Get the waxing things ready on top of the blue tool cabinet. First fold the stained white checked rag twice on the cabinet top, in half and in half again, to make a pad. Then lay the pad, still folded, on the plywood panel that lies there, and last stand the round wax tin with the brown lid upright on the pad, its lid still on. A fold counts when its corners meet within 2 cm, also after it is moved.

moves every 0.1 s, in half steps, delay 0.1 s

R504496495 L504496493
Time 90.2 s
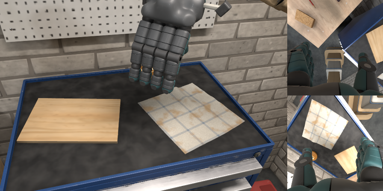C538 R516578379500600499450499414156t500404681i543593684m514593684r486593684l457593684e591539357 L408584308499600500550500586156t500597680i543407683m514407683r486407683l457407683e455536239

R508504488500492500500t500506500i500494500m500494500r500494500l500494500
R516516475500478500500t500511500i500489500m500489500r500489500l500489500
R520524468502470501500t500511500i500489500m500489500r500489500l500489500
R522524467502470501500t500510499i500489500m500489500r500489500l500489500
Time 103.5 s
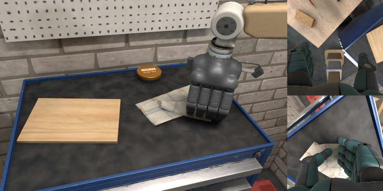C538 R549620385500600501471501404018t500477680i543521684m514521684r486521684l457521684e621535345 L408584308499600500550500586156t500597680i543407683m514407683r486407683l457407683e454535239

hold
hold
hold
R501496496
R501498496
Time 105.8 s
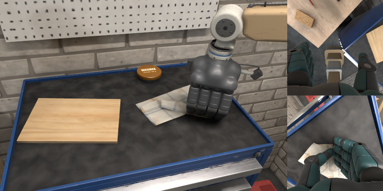C538 R549622385499600500471500404000t500485680i543507683m514507683r486507683l457507683e620537344 L408584308499600500551500586156t500597680i543407683m514407683r486407683l457407683e454535239

Rt500503499i500499499m500499499r500499499l500499499
Rt500507498i500497499m500497499r500497499l500497499
Rt500510496i500496498m500496498r500496498l500496498
hold
R503498497500498500500
R507482504500486500500
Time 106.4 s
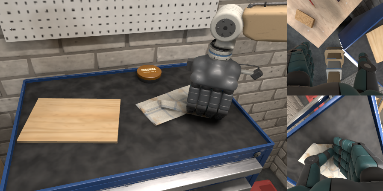C538 R549621385499600500471500404000t500485680i543505684m514505684r486505684l457505684e620537344 L409584308499600500551500586156t500597680i543407683m514407683r486407683l457407683e454535239

R513462514502474501500
R515448519502468501500
R518444518502464501500
R518446518502464499500
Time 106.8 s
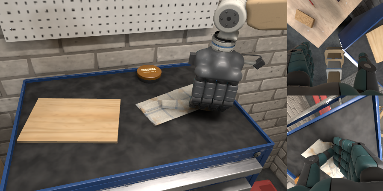C538 R551615389499600500487500401000t500485680i543505684m514505684r486505684l457505684e621528347 L409584308499600500551500586156t500597680i543407683m514407683r486407683l457407683e454535239

R517450520501466498500
R511460526500468500500
R507472533502466501500
R500494544502468501500
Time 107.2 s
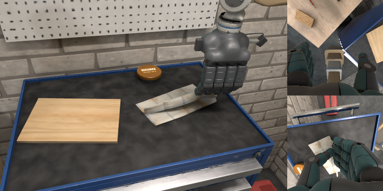C538 R553606394499600501514501401000t500485680i543505684m514505684r486505684l457505684e620514349 L408584308499600500550500586156t500597680i543407683m514407683r486407683l457407683e454535239

R489514553500472500500
R483528551500474500500
R482532549502474499500
R486532542502478499500
